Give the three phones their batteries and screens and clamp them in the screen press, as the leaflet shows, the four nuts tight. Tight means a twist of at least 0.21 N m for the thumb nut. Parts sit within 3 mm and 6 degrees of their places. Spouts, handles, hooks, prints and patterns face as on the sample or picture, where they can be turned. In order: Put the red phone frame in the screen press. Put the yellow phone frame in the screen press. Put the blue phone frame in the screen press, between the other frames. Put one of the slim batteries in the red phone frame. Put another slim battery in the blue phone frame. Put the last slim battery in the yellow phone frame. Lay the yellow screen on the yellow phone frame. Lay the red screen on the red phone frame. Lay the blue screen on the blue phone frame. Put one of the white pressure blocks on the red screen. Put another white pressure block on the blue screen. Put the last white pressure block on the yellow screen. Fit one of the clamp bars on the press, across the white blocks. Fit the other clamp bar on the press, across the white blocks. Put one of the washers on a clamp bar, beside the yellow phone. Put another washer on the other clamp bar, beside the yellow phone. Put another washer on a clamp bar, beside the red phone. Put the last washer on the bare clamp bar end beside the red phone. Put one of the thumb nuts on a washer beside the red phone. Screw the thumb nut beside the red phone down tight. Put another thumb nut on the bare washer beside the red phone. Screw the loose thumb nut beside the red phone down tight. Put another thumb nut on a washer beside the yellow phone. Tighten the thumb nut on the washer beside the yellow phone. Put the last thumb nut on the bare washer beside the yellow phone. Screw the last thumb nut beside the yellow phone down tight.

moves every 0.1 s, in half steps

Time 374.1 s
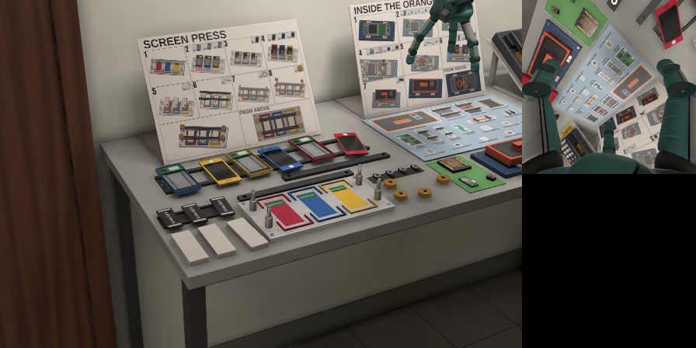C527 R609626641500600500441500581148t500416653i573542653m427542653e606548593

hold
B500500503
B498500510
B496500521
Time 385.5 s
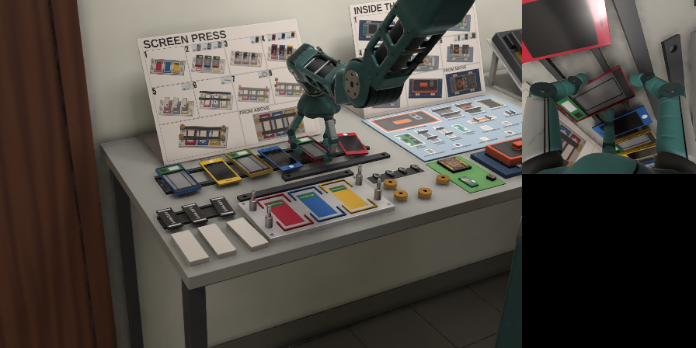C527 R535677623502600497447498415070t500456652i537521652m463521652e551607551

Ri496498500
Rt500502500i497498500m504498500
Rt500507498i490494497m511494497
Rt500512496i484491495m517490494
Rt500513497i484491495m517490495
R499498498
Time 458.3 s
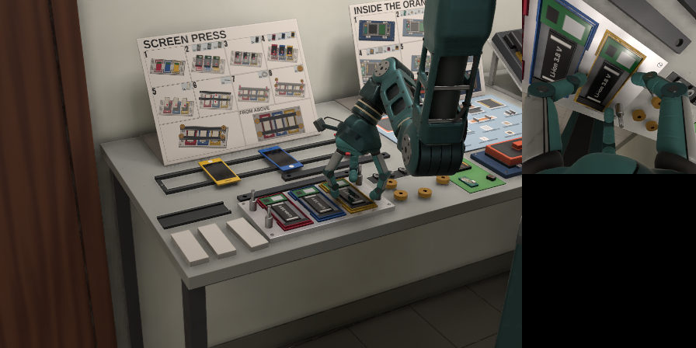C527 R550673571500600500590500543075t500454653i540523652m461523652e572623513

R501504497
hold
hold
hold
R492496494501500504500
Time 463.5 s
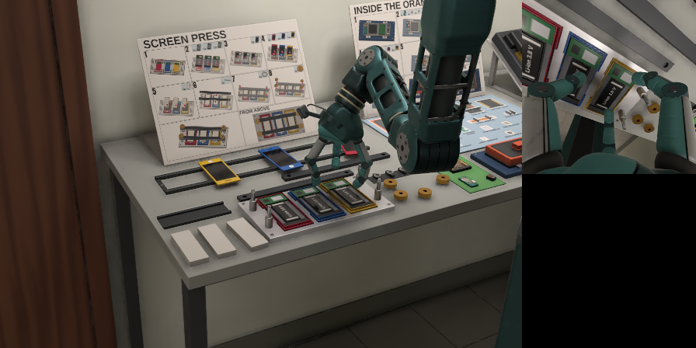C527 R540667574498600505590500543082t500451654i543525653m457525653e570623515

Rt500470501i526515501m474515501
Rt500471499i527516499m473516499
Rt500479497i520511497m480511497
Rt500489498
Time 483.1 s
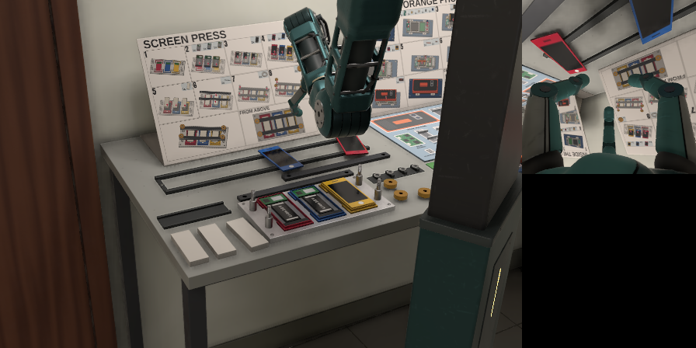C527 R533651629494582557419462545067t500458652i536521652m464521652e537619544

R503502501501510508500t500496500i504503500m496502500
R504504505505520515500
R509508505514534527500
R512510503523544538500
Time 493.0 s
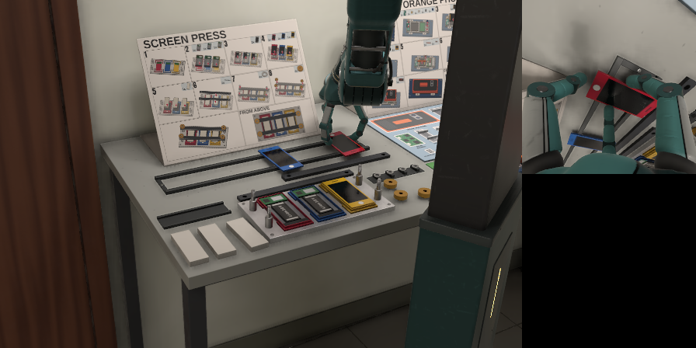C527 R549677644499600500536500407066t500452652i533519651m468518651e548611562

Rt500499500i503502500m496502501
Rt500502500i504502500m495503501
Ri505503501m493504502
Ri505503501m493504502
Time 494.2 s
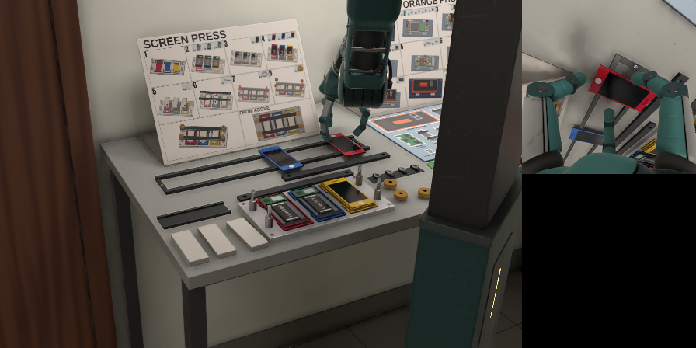C527 R549672643500600500536500407076t500453652i540523652m460523653e548612561

R500498500
hold
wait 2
R499514498500494500500
R498528496500490500500
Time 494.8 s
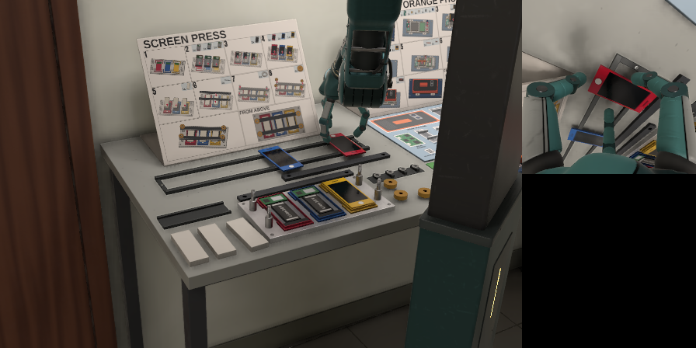C527 R549673643500600500538500407076t500453652i540523652m460523653e548612561

R501530497
R500522500
R500512500
hold
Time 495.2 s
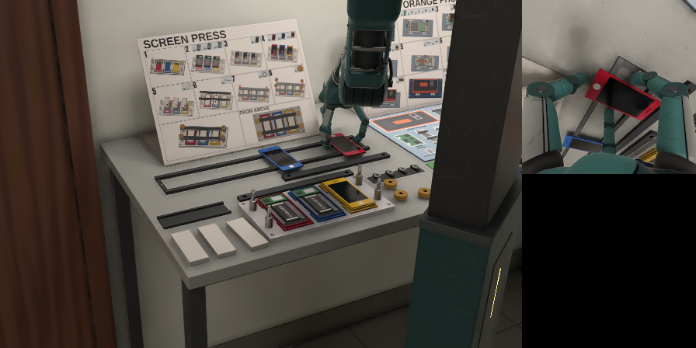C527 R549678643500600500540500408076t500453652i540523652m460523653e548612562

hold
Rt500503500i498499500m503499500
Rt500508500i493496500m507496500
Rt500502500i499499500m502499500
Rt500505499i494496499m506496498
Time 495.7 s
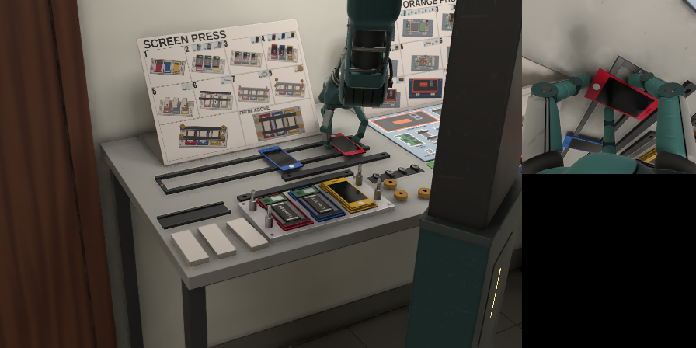C527 R549678643500600500540500408068t500458652i537521652m464521653e548612561

Rt500502500i499499500m502499500
Rt500505500i496498500m504498500
Rt500504501i501501501m499500501
Rt500504500
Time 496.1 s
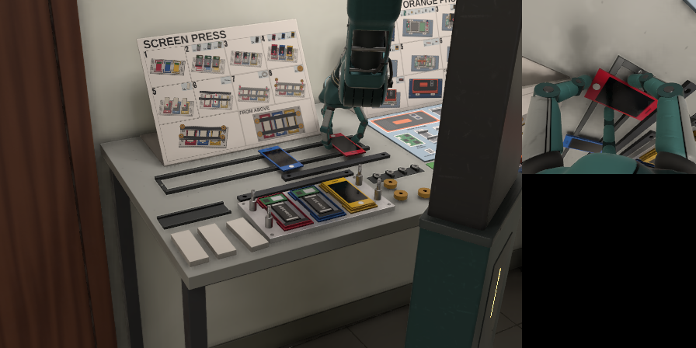C527 R549678643500600500540500408063t500462652i535520652m465520653e548612561

Ri495497499m505497499
Rt500506498i489493497m512493497
Rt500512496i482490494m518489494
Ri484490495
R500496500t500510497
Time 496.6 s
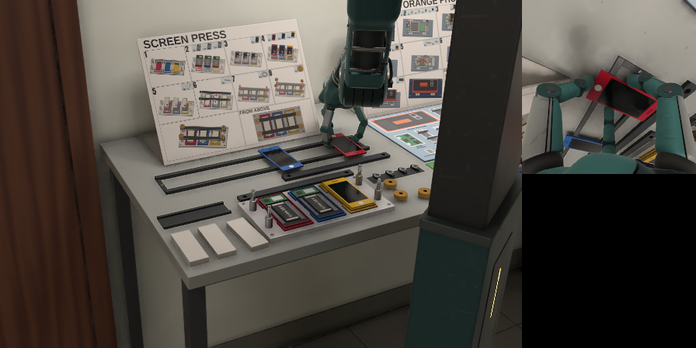C527 R549678643500600500540500408057t500466651i534520652m467519652e548612561

R500484500
R500470500
R500454500
R500438500
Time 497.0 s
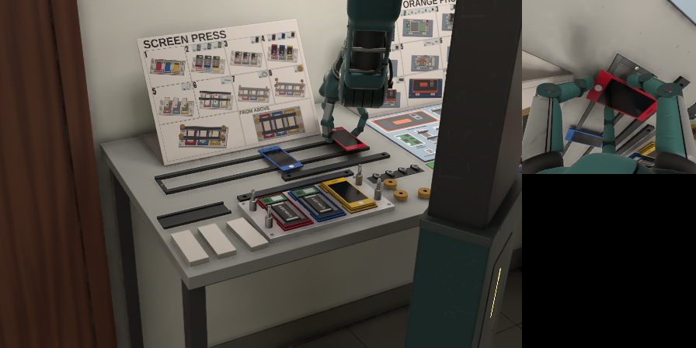C527 R549672643500600501540500408057t500466651i534520652m467519652e548612561

R499428498
R499424498
R500430500
R500442500
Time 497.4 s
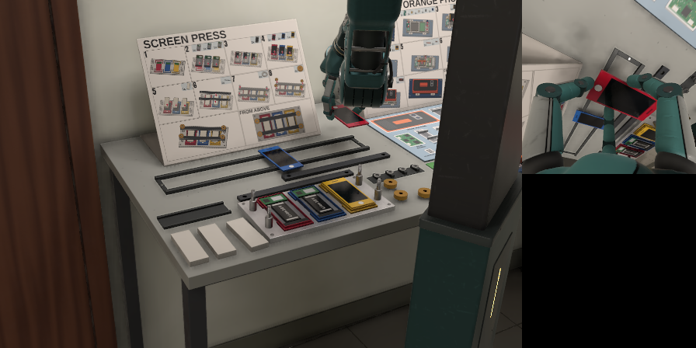C527 R549657643500600501540501408057t500466651i534520652m467519652e548612562

R500462500
R500478500
R500490500
R500496500
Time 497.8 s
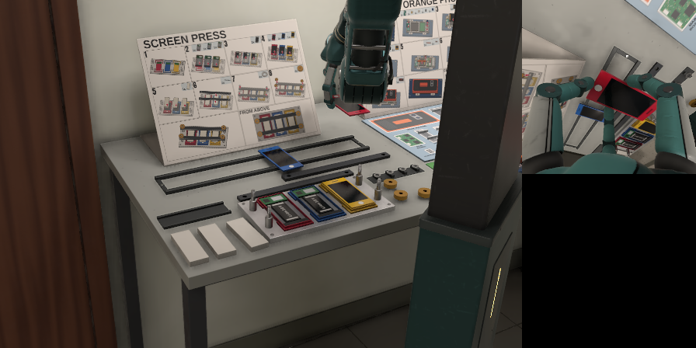C527 R549651643500600500540500408057t500466651i534520652m467519652e549611563

hold
hold
hold
B500500506
B499500516
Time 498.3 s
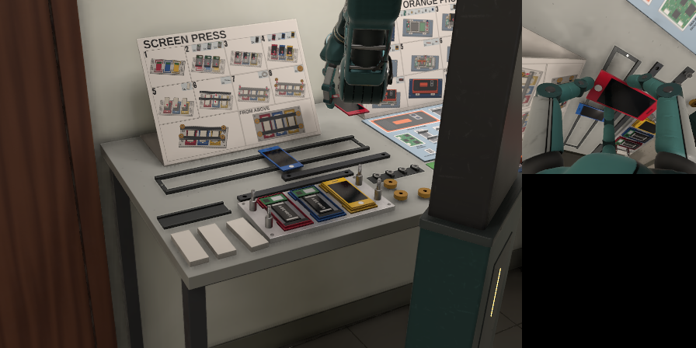C527 R547651643500600500541500409057t500466651i534520652m467519652e548611563

B498500529
R497498499500498500500 B497500540
R497498499 B497500550
B496500559
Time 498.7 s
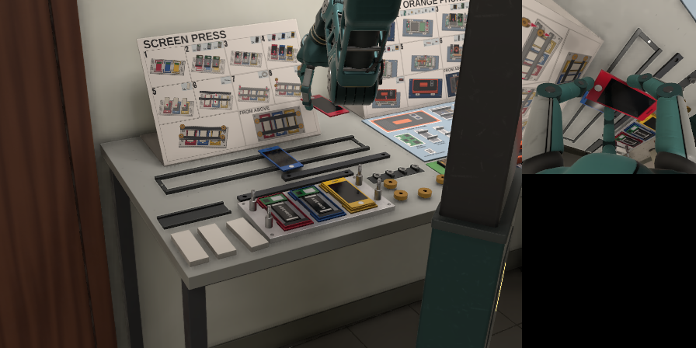C527 R532651639500600500553500415057t500466651i534520652m467519652e543611561

R498500499 B496500567
B496500573
B496500577
B495500579
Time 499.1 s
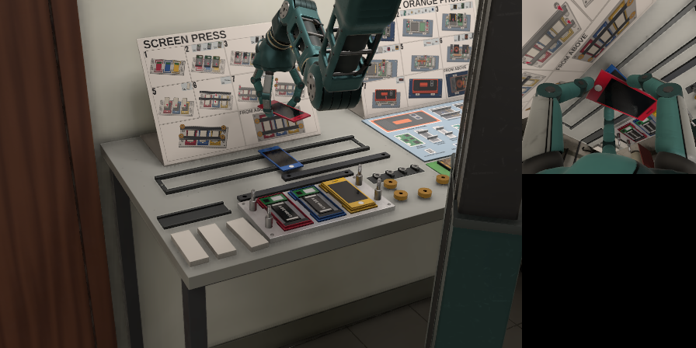C527 R505651629500600500570500429057t500466651i534520652m467519652e534611555

B495500580
R500500500 B495500580
B495500577
B495500572
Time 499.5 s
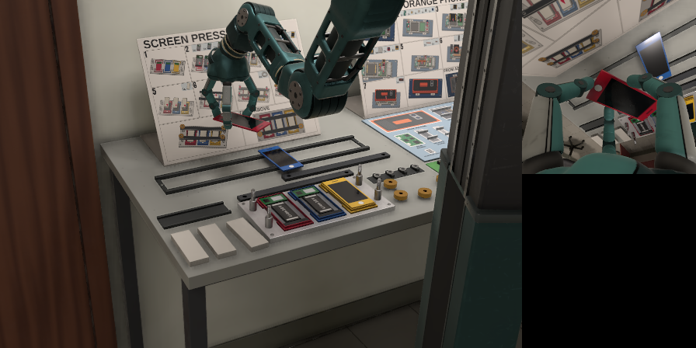C527 R481651612500600500585500447057t500466651i534520652m467519652e526611547

B496500566
B497500558
B497500549
B497500539
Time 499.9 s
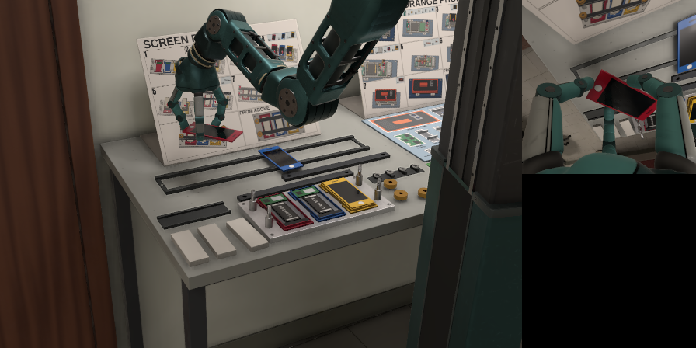C527 R467651599500600500592500460057t500466651i534520652m467519652e521611539

R502500501 B498500528
R503498503 B499500516
R503498503 B498500506
B492500505
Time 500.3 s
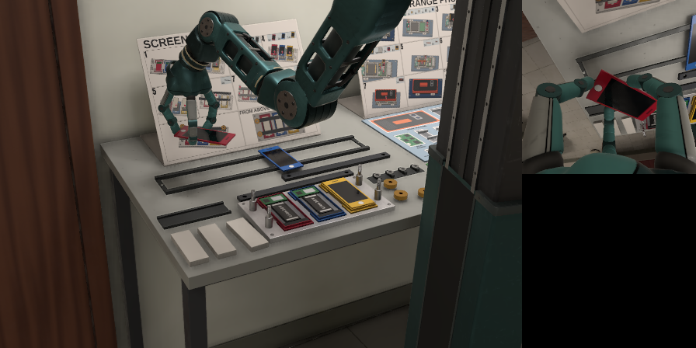C527 R463651593500600500594500465057t500466651i534520652m467519652e520611537

B481500509
B468499515
B457499521
R509496499 B448499525
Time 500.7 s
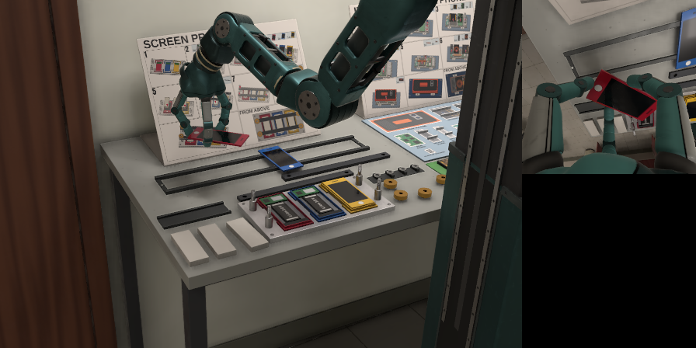C527 R473651592500600500595500470057t500466651i534520652m467519652e530611538

B441499528
Rt500508498i483491495m517492494 B436498531
Ri483491495m517492494 B433498533
Ri483491495m517492494 B432498533
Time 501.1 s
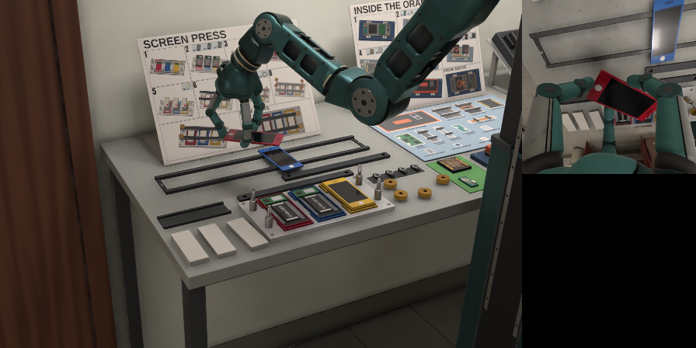C527 R492651590500600500598500479057t500466651i534520652m468519652e553611542

Ri483491495m517492495 B433498532
Ri483491495m517492495 B437498531
Ri483491495m517492495 B442498528
Ri483491495m517492495 B450499523
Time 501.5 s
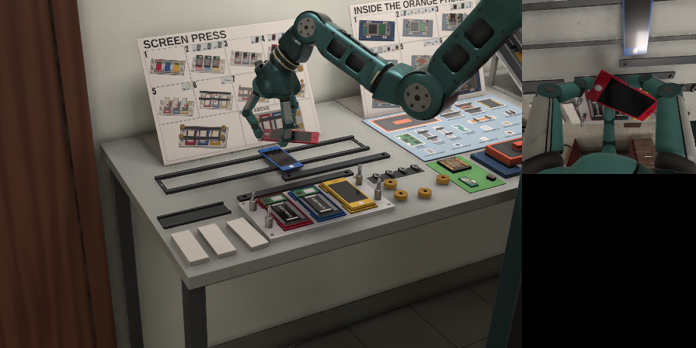C527 R510651590499600500599501487057t500466651i534520652m467519652e576611547

Rm517492495 B459499519
R496502499m517492495 B470499515
Rm517492495 B482499509
Rm517492495
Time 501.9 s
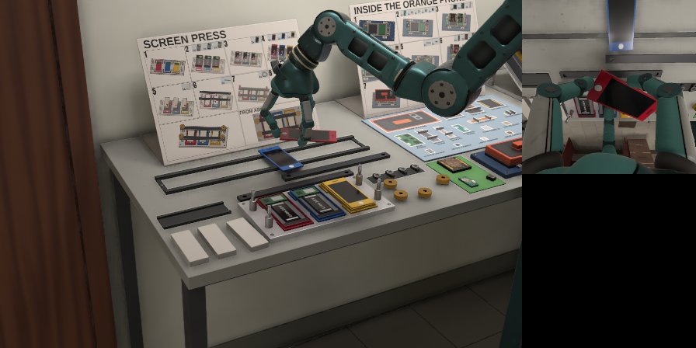C527 R518651591499600500600501491057t500466651i534520652m467519652e587611551

R494502498i483491495m517492494
Ri483491495m517492494
Ri483491495m517492494
Ri483491495m517492495
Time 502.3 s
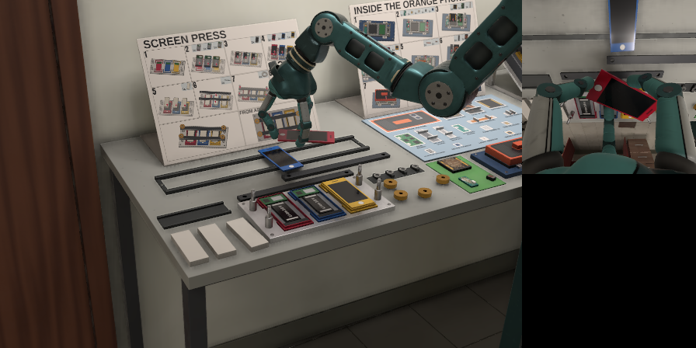C527 R517652591500600500600500491057t500466651i534520652m468519652e587611552

Ri483491495m517492495
Ri483491495m517492495
Ri483491495m517492495
Ri483491495m517492494
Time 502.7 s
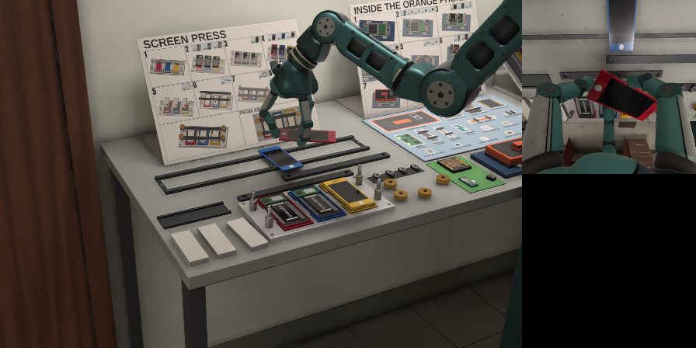C527 R518651591500600500600500491057t500466651i534520652m467519652e587611552

Ri483491495m517492494
Ri483491495m517492494 B500500500
R498502496500492500500i483491495m517492495
R492506491500482500500i483491495m517492495
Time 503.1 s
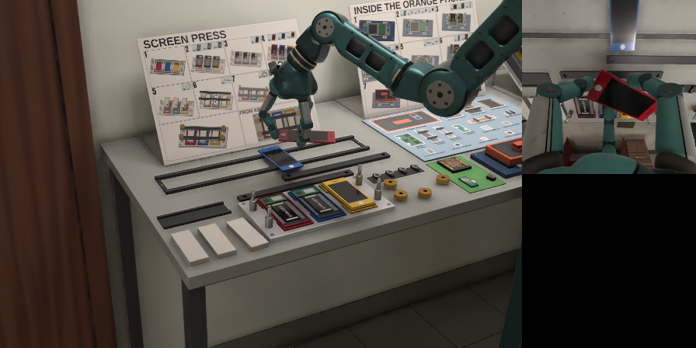C527 R517652590500600500600500495057t500466651i534520652m468519652e587611552

R486512479500464500500i483491495m517492495
R483518467500446500500i483491495m517492495
R484522455500432500500i483491495m517492494
R486522449500424500500i483491495m517492494
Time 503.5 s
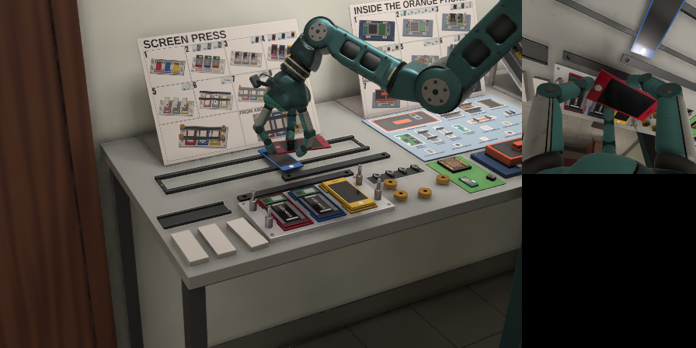C527 R514655584500600501596500528057t500466651i534520652m467519652e585609552

R488522446500420500500i483491495m517492494
R491524446500418500500i483491495m517492495
R493526442498418499500i483491495m517492495
R496524442498418499500i483491495m517492495
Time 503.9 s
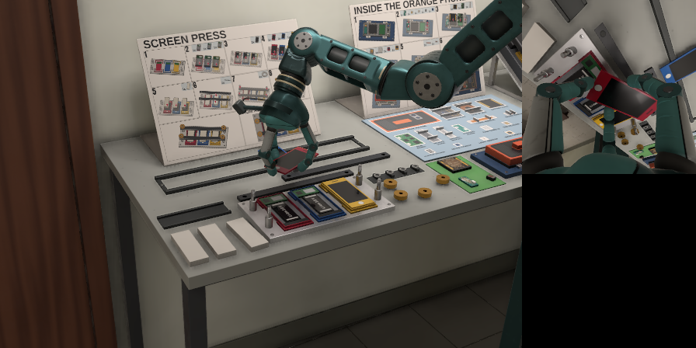C527 R512661571500600500558500582057t500466651i534520652m467519652e580607552

R499526442500420500500i483491495m517492494
R501526443500420500500i483491495m517492494
R505528441500420500500i483491495m517492494
R509526439498418499500i483491495m517492495
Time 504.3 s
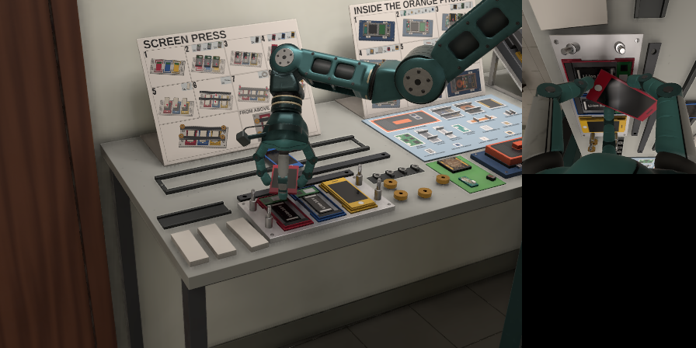C527 R513667558500600501502499600057t500466651i534520652m468519652e574603549

R513528442498424499500i483491495m517492495
R514524448500436500500i483491495m517492495
R515520461500452500500i483491495m517492494
R511514476500470500500i483491495m517492494
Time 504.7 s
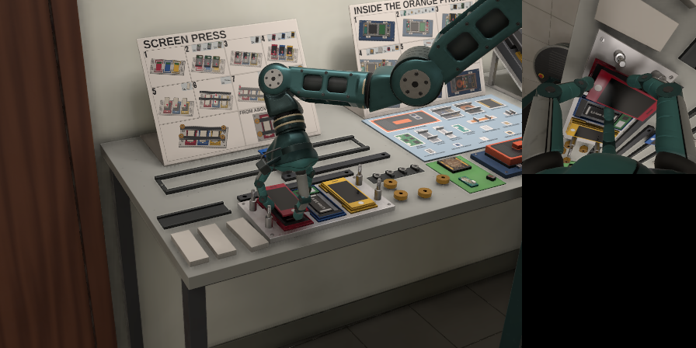C527 R515672549500600500460500592057t500466651i534520652m467519652e570602544

R507508488500486500500i483491495m517492494
Ri483491495m517492495
Ri483491495m517493495
R499498502500500500500i483491495m517493495
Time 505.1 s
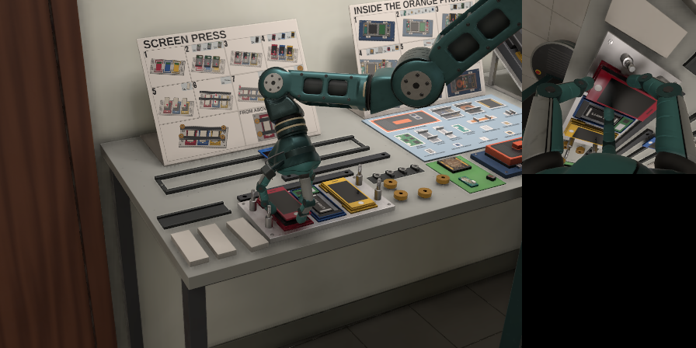C527 R516672548500600500457500590057t500466651i534520652m468519652e570602543

Ri483491495m517493494
Ri483491495m517493494
Ri483491495m517493494
Ri483491495m517493495
Ri483491495m517493495
Ri483491495m517493495
Ri483491495m517493495
R500504500i483491495m517493495
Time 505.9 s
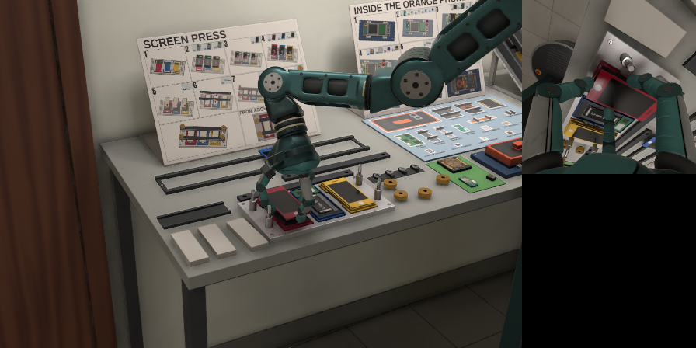C527 R516672548500600500457500590057t500466651i534520652m467519652e570602543

R498508499499502502500i483491495m517493495
R498510499i483491495m517493495
R500510500i483491495m517493495
R500506500i483491495m518493495
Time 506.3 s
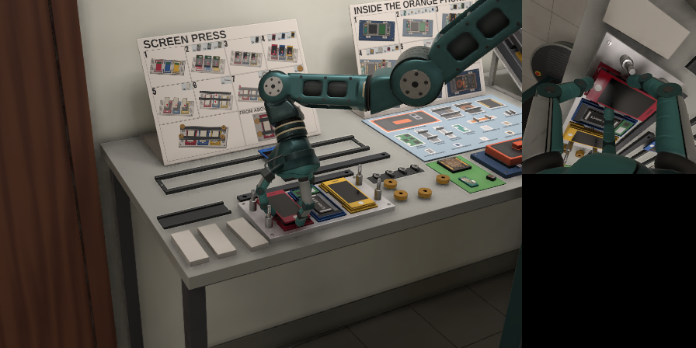C527 R516674548499600500458500591057t500466651i534520652m467519652e570602543

Ri483491495m518493495
R500502500i483491495m518493495
Ri483491495m518493495
Ri483491495m518493495
Ri483491495m518493495
Ri483491495m518493495
Ri483491495m518493495
Rt500507498i484491495m517493495
Rt500504499i492496498m508497498
Rt500499500i500500501m500500501
Ri501500500m499500500
Rt500498500i501501500m499501500
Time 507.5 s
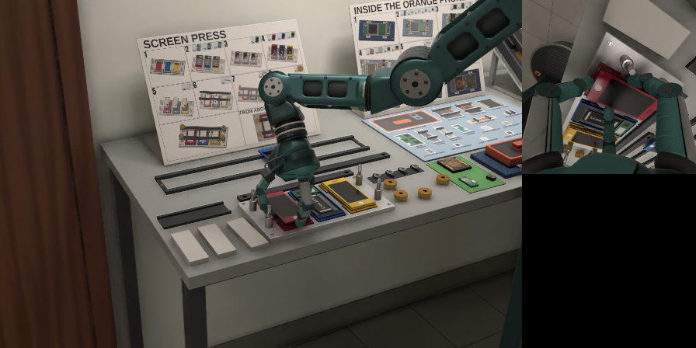C527 R516674548499600500458500591060t500465652i535520652m466520652e570602543

Rt500498500i502501500m499501500
Rt500497500i502501500m498501500
Ri502501500
Rm498501500
hold
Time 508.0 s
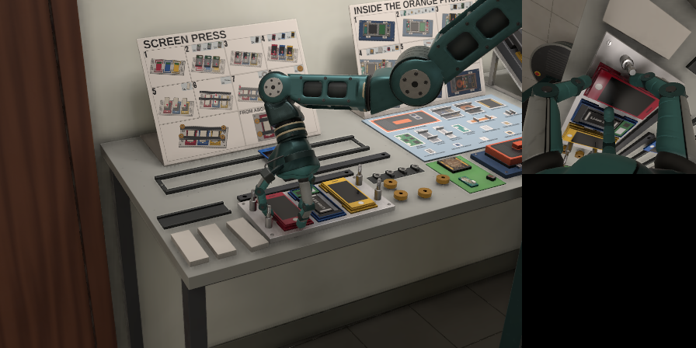C527 R516675548499600500458500591066t500462652i538522652m464521652e570602543

Rt500498500i499500500m500500499
R500496500t500497500m501500500
R500492500
R500488500t500498501m500500501
R501484498
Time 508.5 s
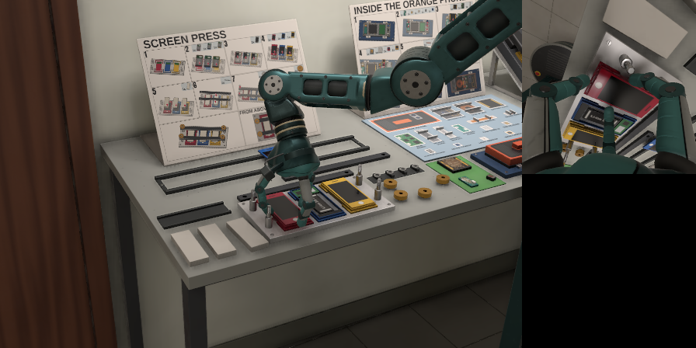C527 R516673548499600500458500591067t500459652i537521652m464521652e570602543

R501484498
R500488500
hold
hold
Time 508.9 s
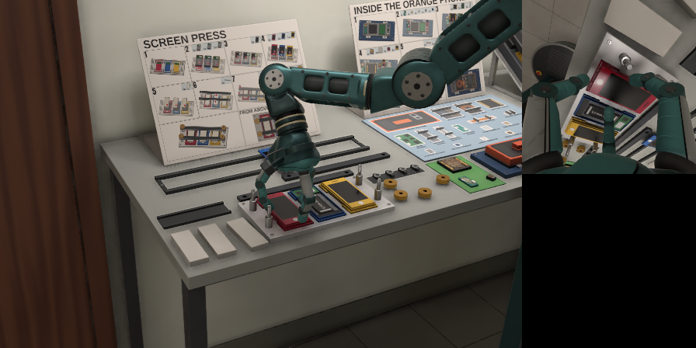C527 R516671548499600500458500591068t500458653i537521652m464521653e571603543

R500498500
hold
hold
R497500500500500503500
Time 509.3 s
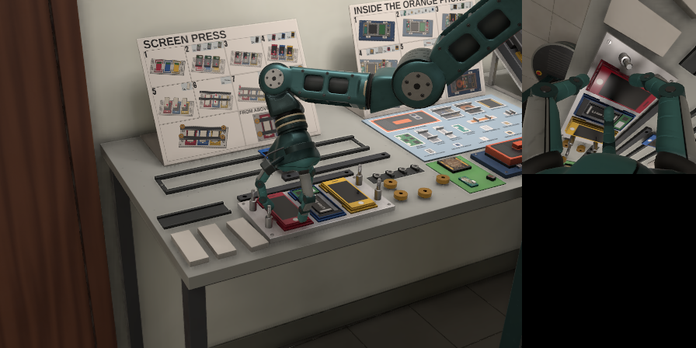C527 R516670548499600500458500591068t500458653i537521652m464521653e571603543

R486494502501504508500
R476484505502506517500
R479468504507506530500
R489454502509502542500
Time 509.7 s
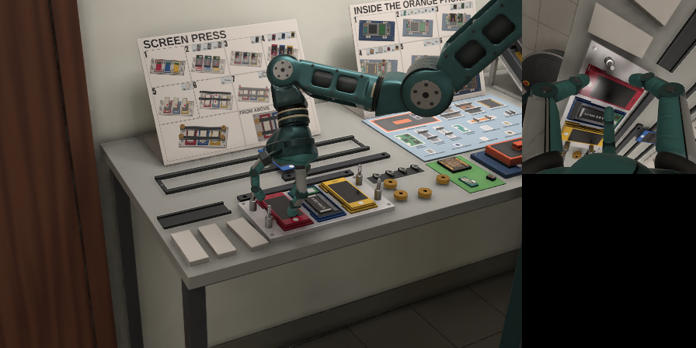C527 R511666549483598503462490592068t500458653i537521652m464521653e575606542

R500444500511500548500
R518440496511496551500
R532442494513494550500
R529458494511496536500
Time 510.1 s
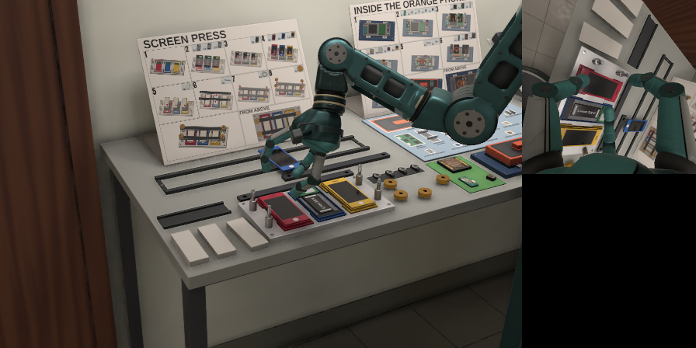C527 R513655548453588509466472590068t500458653i537521652m464521653e594617536

R521476496507498520500
R508490499
R500498500500500503500
hold
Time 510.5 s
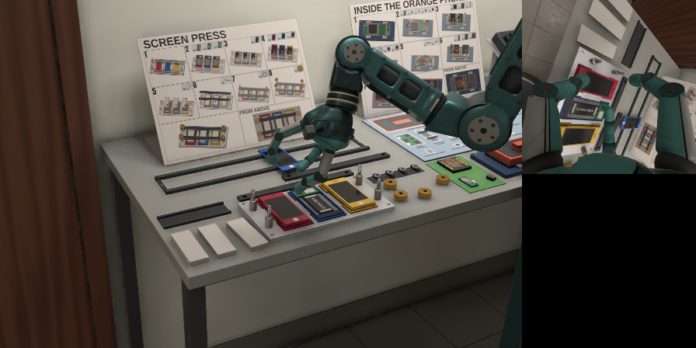C527 R516651548445582512468466588068t500458653i537521652m464521653e600620534

hold
B500500499
B502500494
B505500485
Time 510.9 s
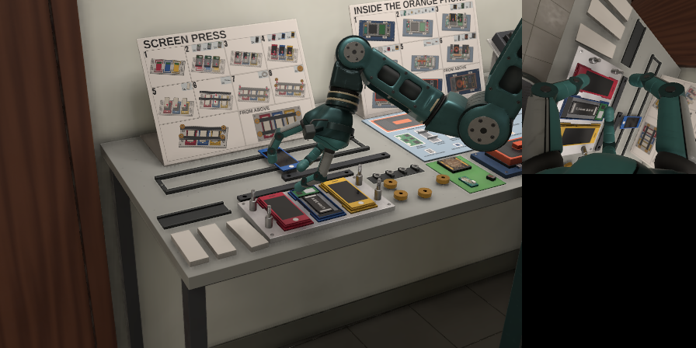C527 R516651549445582512469466589068t500458653i537521652m464521653e600620534

B509500473
R497502500 B512500462
B515499453
R499500502 B517499445
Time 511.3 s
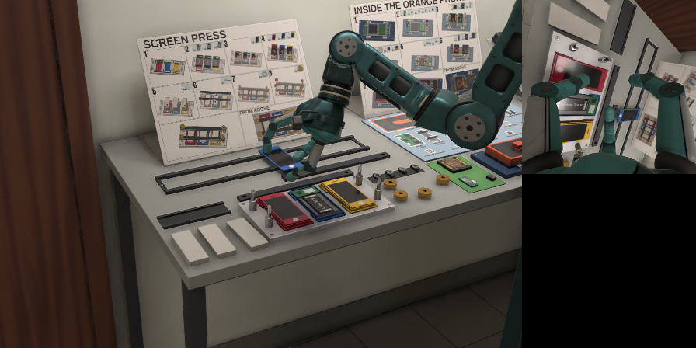C527 R513651559446582518478466591068t500458653i537521652m464521653e596620537

R501500503 B520499438
B522499431
B524498425
B525498421
